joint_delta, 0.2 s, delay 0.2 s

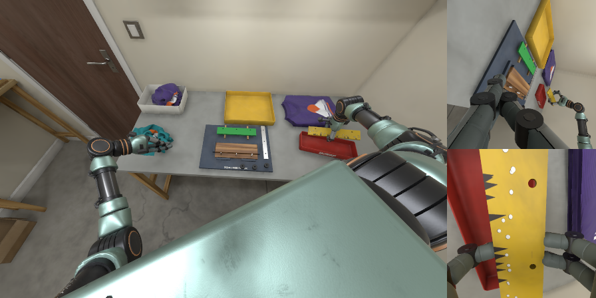R joints -7 68 60 58 -64 17, 339 -775 902, 3 -29 -96, 76 -62 21, 45, tips 0 -34 133, 12 29 130, -12 28 129. L joints 22 0 84 58 -88 109, 573 35 1008, 18 -85 -50, 10 -49 87, 0, tips 0 -26 141, 12 -28 158, -12 -24 157. Torso joints 806. Base. Camera 116 -32 1554, 48 -22 -85, -42 -91 0

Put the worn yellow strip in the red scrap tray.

R504493493494503495485t500526488i500480492m500480491 Lt500494496i500508500m500509499 B500500500
